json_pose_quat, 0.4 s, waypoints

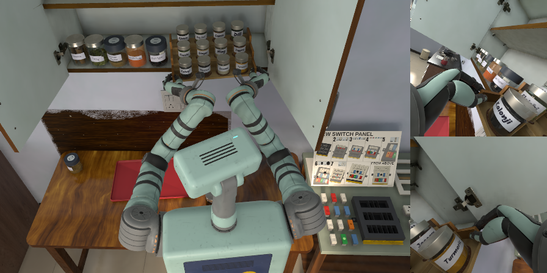R 560 -183 1501, 98 6 -17, 6 -100 -2, 2, tips 14 31 104, 18 45 106, 8 46 105. L 556 115 1502, 98 -3 -17, -3 -100 1, 2, tips 13 -34 104, 18 -48 106, 4 -48 105. Base. Camera -473 57 2267, 69 -3 -73, -8 -100 -4
{"right": {"position": [0.560, -0.183, 1.501], "rotation": [0.026, -0.765, -0.018, -0.643], "gripper": 0.002, "thumb": [0.014, 0.031, 0.104], "index": [0.018, 0.045, 0.106], "middle": [0.008, 0.046, 0.105]}, "left": {"position": [0.556, 0.115, 1.502], "rotation": [0.013, 0.766, -0.011, 0.643], "gripper": 0.002, "thumb": [0.013, -0.034, 0.104], "index": [0.018, -0.048, 0.106], "middle": [0.004, -0.048, 0.105]}, "base": [0.000, 0.000, 0.000]}

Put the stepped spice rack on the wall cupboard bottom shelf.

{"right": {"position": [0.562, -0.184, 1.506], "rotation": [0.027, -0.765, -0.019, -0.644], "gripper": 0.000, "thumb": [0.018, 0.065, 0.085], "index": [0.015, 0.018, 0.091], "middle": [0.004, 0.034, 0.098]}, "left": {"position": [0.557, 0.113, 1.506], "rotation": [0.014, 0.766, -0.012, 0.643], "gripper": 0.000, "thumb": [0.018, -0.065, 0.086], "index": [0.016, -0.022, 0.092], "middle": [0.004, -0.036, 0.099]}}
